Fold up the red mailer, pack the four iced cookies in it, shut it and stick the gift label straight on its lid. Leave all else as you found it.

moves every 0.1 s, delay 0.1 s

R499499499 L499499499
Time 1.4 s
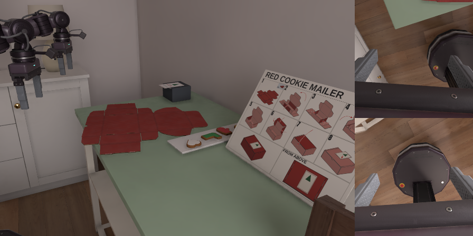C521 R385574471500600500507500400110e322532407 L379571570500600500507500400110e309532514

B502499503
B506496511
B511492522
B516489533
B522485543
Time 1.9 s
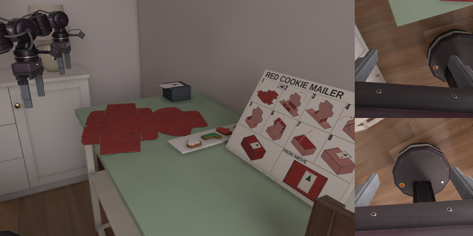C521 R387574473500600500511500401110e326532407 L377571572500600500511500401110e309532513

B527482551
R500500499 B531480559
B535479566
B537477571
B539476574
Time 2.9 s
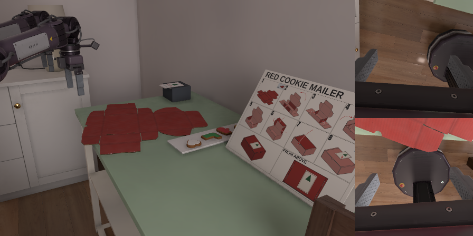C521 R410574505500600500560500420110e387532416 L351571585500600500560500420110e321532501

B533479562
B529481556
B524484547
B519488537
B513491527
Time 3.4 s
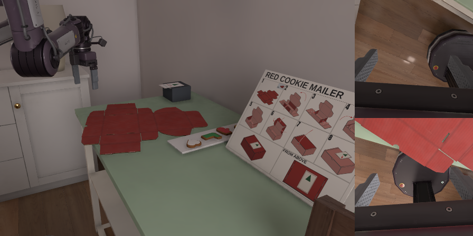C521 R414574521500600500576500435110e412532430 L339571586500600500576500435110e328532498

B508494516
B503498506
hold
hold
hold
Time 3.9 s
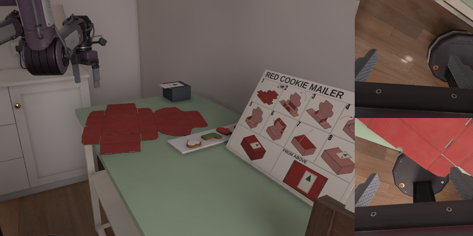C521 R413574524500600500578500438110e417532434 L336571586500600500578500438110e330532497

hold
R502498498501502500460
R507488491505510500460
R512477483509519499460
R514473479511524498500
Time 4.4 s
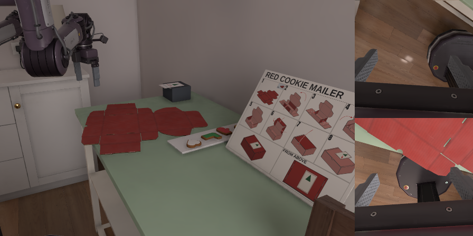C521 R416570522501600505571503430110e418532431 L336572587500600499578500438110e330532497

R515472479511525498500
R515473480510524499460
R515473481510524499460
R516473481511524499460
R515475482510522499460
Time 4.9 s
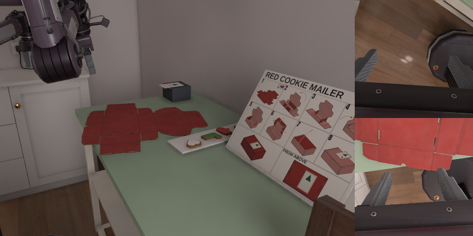C521 R423557512509597522536517408070e432531415 L336571586500600499578500438110e330532497

R509484488506514499460
R503495495502505500460
hold
hold
hold
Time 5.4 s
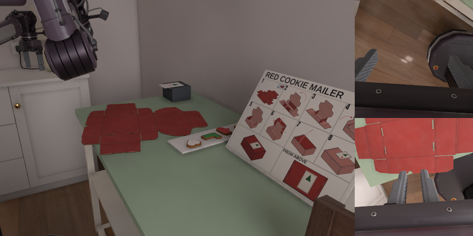C521 R427550507516595529515526405020e442527409 L336571586500600500578500438110e330532497

hold
hold
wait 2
R500499498
hold
R500499498500500499500
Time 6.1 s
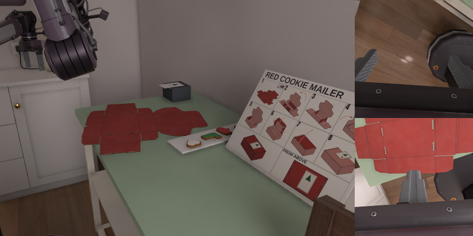C521 R427550507516595528516526405000e442527409 L336571586500600500578500438110e330532497

hold
hold
hold
L501499499500501500500
L505498501501503500500
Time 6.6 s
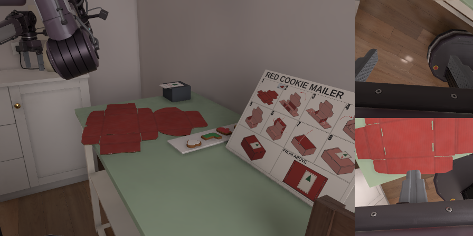C521 R427550507517594528516526405000e443527410 L336571586500600499578500438110e330532497

L510497503501505500500
L516497504501508500500
L521496505502511500500
L526495507502513500500
L531494508503516500500
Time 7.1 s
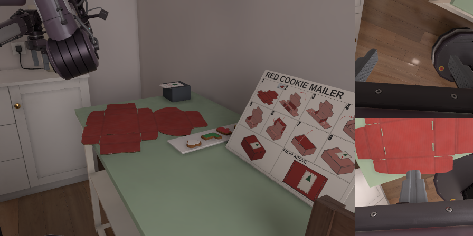C521 R427550507516594528516526405000e443527410 L345570589500600502568501427110e331532499

L536492508504519500500e502499511
L540491507504521501500e501498513
L544491506504523502500e503498515
L547490504505526502500e505497515
L549490502505528503500
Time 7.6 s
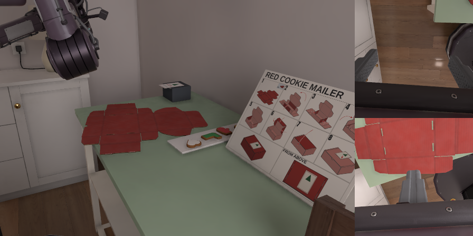C521 R427550507516594528516526405000e443527410 L367566593500600509533508406110e333531506

L551489500506529504500
L553488499508530505500
L554486500510532505500
L555485501512534505500
L555484501515534505500
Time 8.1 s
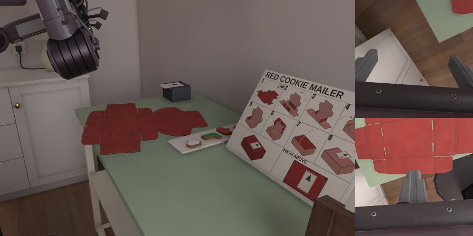C521 R427550507516594528516526405000e443527410 L396560594500597524474523406110e336529515

L555484499516535505500
L554486496517536506500
L551492491516536508500e499487526
L545498487515536509500e499487524
L539503484515536509500
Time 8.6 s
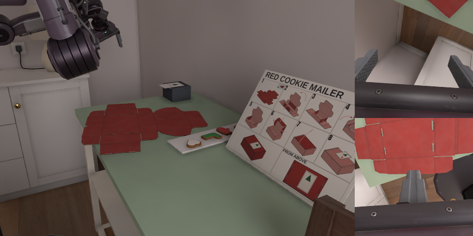C521 R427550507516594528516526405000e443526410 L426554591513586549419537454110e336523530

L533507485515535508500
L528508487513533504500e492478529
L526505489509530498500e490474532
L524500490504525491500e489471531
L521495489498520487500e488469528
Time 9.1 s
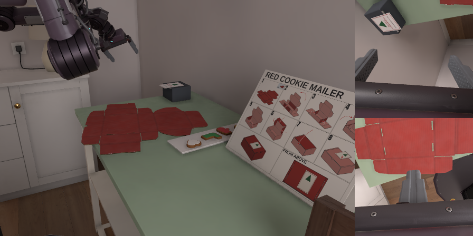C521 R427550507516594528516526405000e443527410 L443557584540575553408535519110e333511546

L515493486493517486500e488468525
L508494484490516488500e487468522
L499496483488514491500e487469519
L491498483486512493500e486469516
L483500483483511495500e485471513
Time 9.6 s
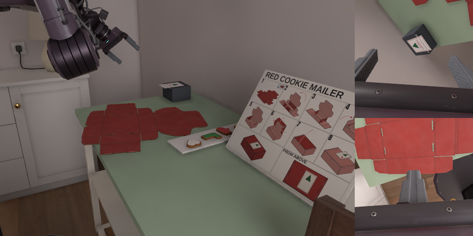C521 R427550507516594528516526405000e443527409 L447556577567570526426557536110e326494559

L477500484482510498500e485472511
L473500485482508500500e486472509
L470499485481505500500e485475506
L468498485481504502500e485477504
L467497486481503503500e486480502
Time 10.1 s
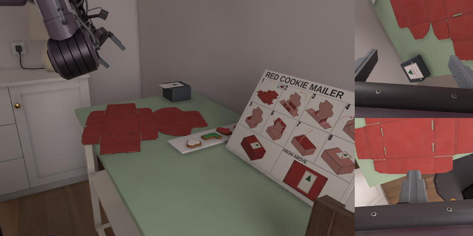C521 R427550507516594528516526405000e443527410 L432557569569572492432569525110e316479564

L467496487481502503500e487482501
L468495488482502503500e488484500
L471493489484501503500e489487499
L473492489485500503500e490488499
L476493489486500503500e492489499
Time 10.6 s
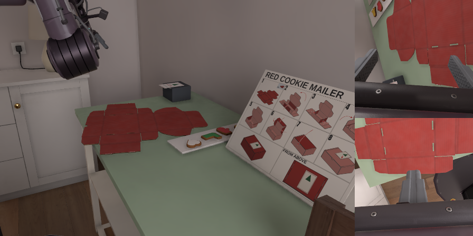C521 R427549507516594528516526405000e443527410 L414555563564569467428569504110e307469564

L479493490488500502500e493492499
L483493492490500502500e494493498
L486494493492500502500e496495499
L490495494494500502500e497498499
L493497495496500501500e499498500
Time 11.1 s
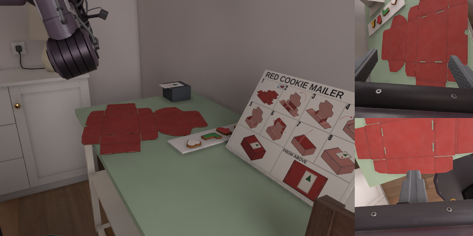C521 R427550507517594528516526405000e443526409 L404552560562564454425565489110e302464563

L497497497498500500500
L499498498
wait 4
L500499498
L500499497
hold
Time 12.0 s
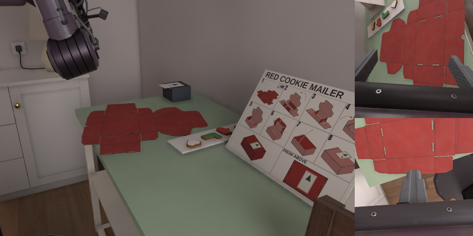C521 R427550507516594528516526405000e443527410 L403551559561563452425564488110e301464563

hold
hold
R500502499 L500501499
R500507499e496509500 L500507499e502508501
R500515498e496518501 L500514498e502516501
R500521498e498522501 L500521498e502522501
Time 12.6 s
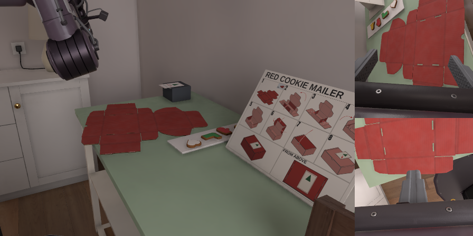C521 R427551507517594528516526405000e442528409 L403553559561563452425565488110e301465563

R500525499e499521499 L501524499e504524501
R500524498e498520499 L501524499e504523501
R500520498e498521500 L500520498e502520501
R500519498e498521501 L500519498e502520501
R500519499e499521502 L500518499e501520501
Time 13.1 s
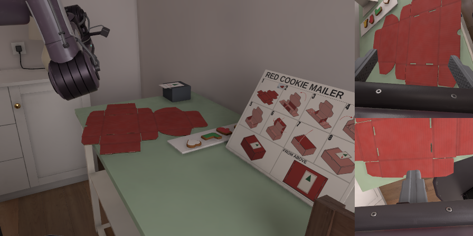C521 R427563507517594528516526405000e442539409 L403565559561563452424564488110e302477563

R500520499e499521502 L500519499e502521501
R500519499e498521501 L500518499e501521501
R500518498e498521501 L500518498e501520501
R500514498e499521503 L500514498e500518500
R500508498e499515504 L500507498e500512500
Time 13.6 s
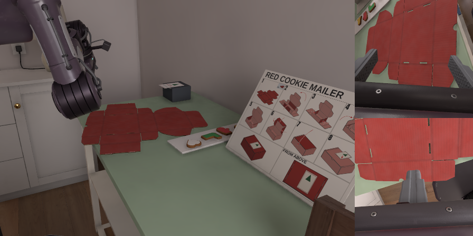C521 R427575507516594528516526405000e442551409 L403577559561563452425564488110e302488563

Re498506503
R500499499 L500499499
hold
hold
hold
Re490503499
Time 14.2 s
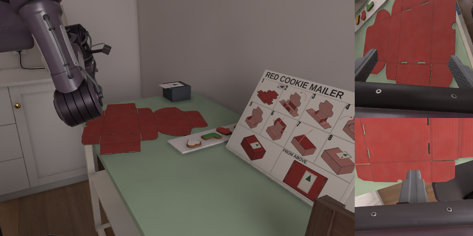C521 R427577507517594528516526405000e442554409 L403578559561563452425564488110e301491563

Re483505496
Re481505496
Re480504498
Re480504499
R500500499
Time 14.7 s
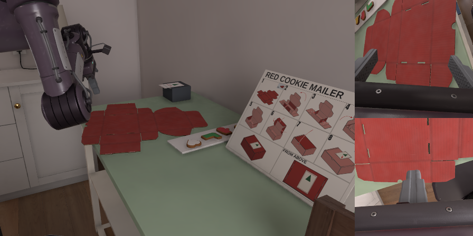C521 R427577507517594528516526405000e435556408 L403579559561563452425564488110e301491563

Re491502501
hold
hold
R510515511501500500500 L486515488501500496460
R520530524502500500500 L471530477501500493460
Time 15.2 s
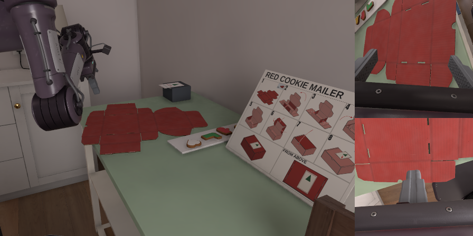C521 R427577507517594528516526405000e431557407 L403579559561563452425564488110e301491563

R523535529503501499500 L465535474501500492460
R524534530504501499500 L466534474502500491500
R525535529504500499500 L467535474502500491500
R524535529503500499500 L469535474501500490460
R525534529503501499500 L477536475502499487460
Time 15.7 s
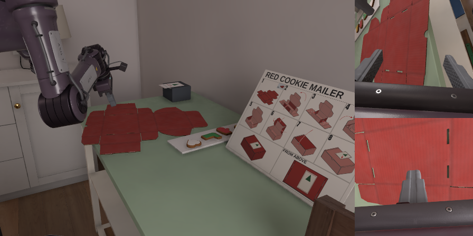C521 R439596522518593532515530406000e432558415 L385597546570554453435576490087e291498557

R524533528504500499500 L487538475503499484463
R519531522503500499500 L499539476504500480500
R514527516 L508538478504500478500e528562485
R508524509502500500500 L508524483503500484500
R503522502 L504508491
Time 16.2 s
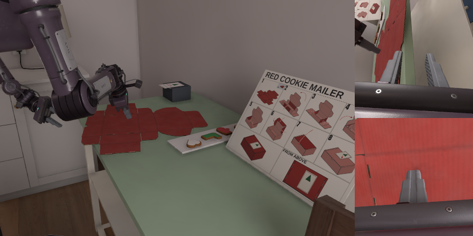C521 R450612535520591536515533407000e435558426 L379616535583533455460591493036e298521552

R491514494e505498498
R480507488
R473507484
R469507482
R469507481 L500499500
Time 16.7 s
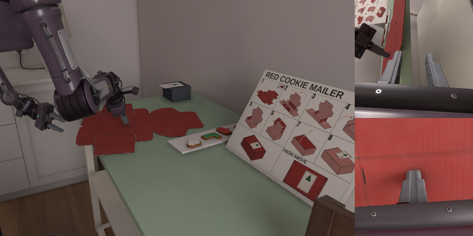C521 R445618534520590538515536408000e437557423 L381621531586525456469595495036e300525550

R470507482
R479507486
R491507492
R495507495
hold
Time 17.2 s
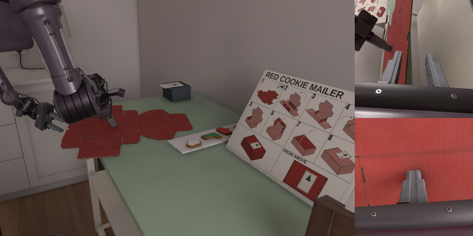C521 R435618529520590538515536408000e438557419 L381620532586526456469595495036e300525550

R496506495 L501499499
R501494489 L510499501
R507478481499500501540 L521499505
R512471474504500502540 L527498507500501500500
R512474468507499502540 L528497506500501500464
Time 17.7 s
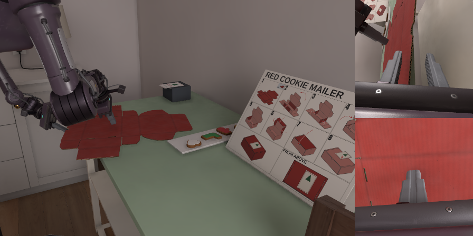C521 R436612523519590539515536408000e438557414 L387621533586525455469595495036e302526550

R510479464510499503540e496486449 L518491502
R510482463512500504540e495480445 L506484500
R510483461512500504540e496474445 L500486500
R509483461512499504540
R510483461513499504528
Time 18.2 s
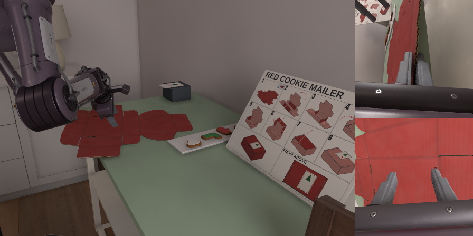C521 R442601503513582556513555417059e436547385 L393615535586525455470595495003e305523553

R510483461513499504500
R510484465513499504500e514450462
R510486470513499505480
R510490479513498507500
R511495488513497510500 L499499499
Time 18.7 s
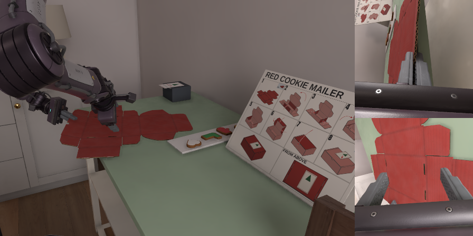C521 R447593484505566575509574434080e440521362 L393615535586525455470595495003e304524553

R511500499513496513500 L494485498
R511504508513495514500 L489467497500499502500
R512506515513494516500 L486457497500498503500
R511507518514493517500 L485455496
R511508518514493517500 L486455496499499501500
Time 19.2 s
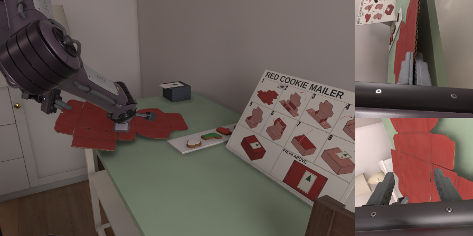C521 R453594487485546587494588452060e446521364 L389603534586527457468594495003e296512555

R512508518514493517500 L488454496499497501500
R512507518513493517500 L489454495500495500500
R512506518513493517500 L490455494500493499500
R512507518514493517500 L490454494500492499500
R513506518513494516500 L491455494500491499500
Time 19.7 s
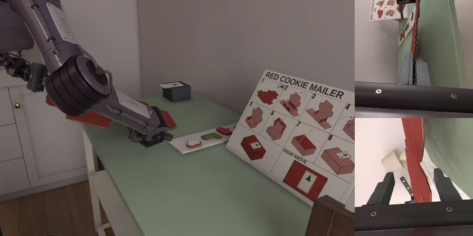C521 R460598497463513592469592475060e453537383 L383578532589529464466594492003e277493546

R510503512508496510500 L495470496500494499500
R504501504503498504500 L499489498
L500498499
hold
L499499499500500499500
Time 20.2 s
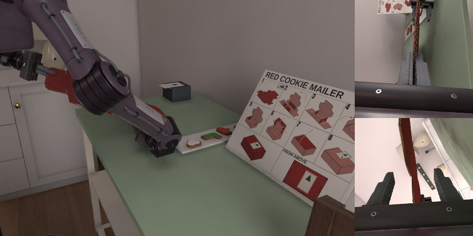C521 R464600503456494590456588484060e459543399 L381566530591529472467594489003e268485537

hold
R498499503500501500490
R492498515
R487498525
R486497528
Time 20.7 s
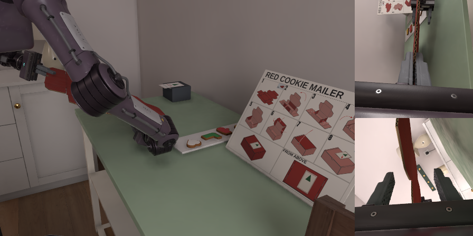C521 R461600507457494590455588485053e458544399 L380566530592529472467594489003e268485537

R485498527
R485497527
R488497522
R494498511
hold
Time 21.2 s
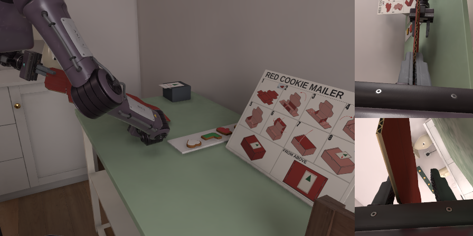C521 R454599522457494590455588485050e454548407 L380566530592529472467594489003e268485537

L500499498500500499500
R500500498500500500460
R500500499500500500460
R500499499500500500460
hold
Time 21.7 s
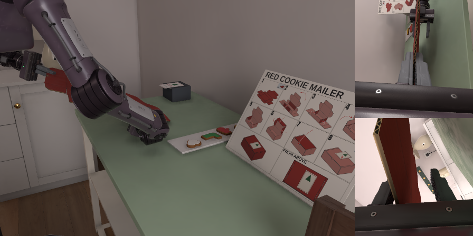C521 R454599522457494590456588484048e454549408 L380566530592528472468594489003e268485537

R500499499500500500460
hold
hold
hold
hold
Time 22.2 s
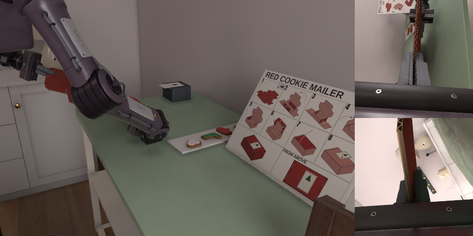C521 R455599522457494590456588484003e454549408 L380566530592528472467594489003e268485537

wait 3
R505499501505500488500 L500513499498500504500
R511498503509500477500 L501526500496500509500
R514495506510499474500 L505527502495500513500
R513491507510499474500 L507525504494500516500
R510488505510499474500e515489498 L509524503493500521500
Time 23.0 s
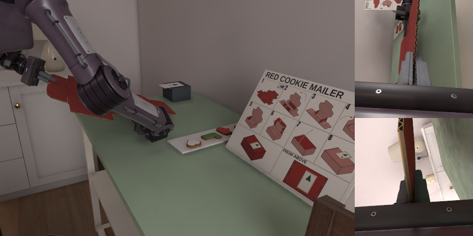C521 R459598523456498590482598494002e458546409 L381574531588538470457589484003e271488541

R507485504510499475500e514488495 L510524504491500525500
R504482505510499475500 L513523507491500527500e530509529
R503481506510499475500 L516523509490500528500e542510535
R500481507510498476500 L519524511490500528500
R496480508510497475500 L519524509490498528500
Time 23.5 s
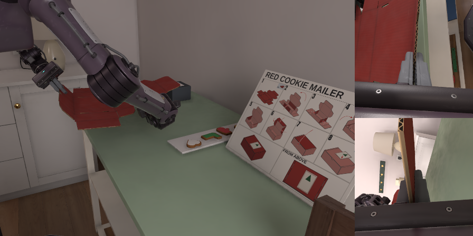C521 R464591527456504590531595511002e465540405 L387588535563567461423557472003e284493553

R491480510510495475500 L518522509489496528500
R489480510511494475500 L518521509489495527500
R487482511511493476500 L518520510488494526500
R486484513511492477500 L518519511487493526500
R487487513511492479500 L518517512487492525500e576512502
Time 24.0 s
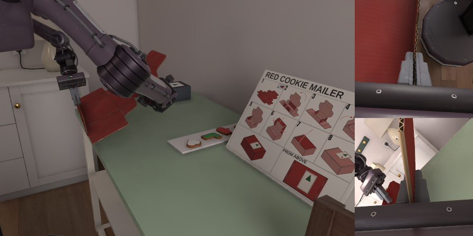C521 R460581532452509587568567531002e471535406 L397601541526582448409503459003e318500566

R488489512511492480500 L517514511488492522500e574508495
R491494514512491480500 L511506509497491506500e522505498
R492499516513490480500 L504499506508490489500e464503503
R491506514511492483500 L499497503511492483500
R493511510508494487500 L500496502510494484500
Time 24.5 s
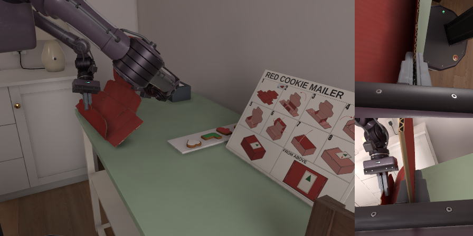C521 R457576541442510581580527554002e476532416 L404608546518581444418481446003e333503566

R496515508507494490500 L502498501509495487500
R498517508507494490500 L503499500509494487500
R497523509507494491500 L500502497512494484500
R496528510506493493500 L495503493514493482500
R496524508502495497500 L489503490512495486500
